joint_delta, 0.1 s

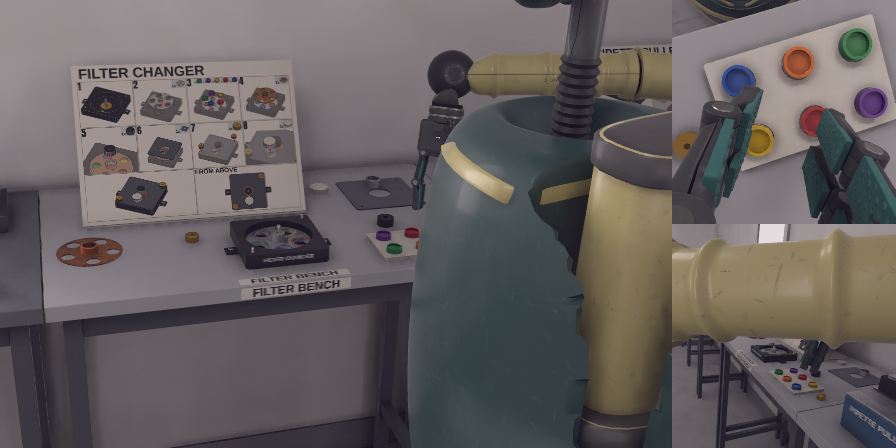R joints 106 64 77 123 113 83 -75, 561 -235 74, -18 22 -96, 75 66 1, 42. Torso joints 481. Base. Camera -641 756 717, 76 -50 -41, -53 -85 4

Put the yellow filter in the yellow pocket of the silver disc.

R503514497502502502510500 B500500500
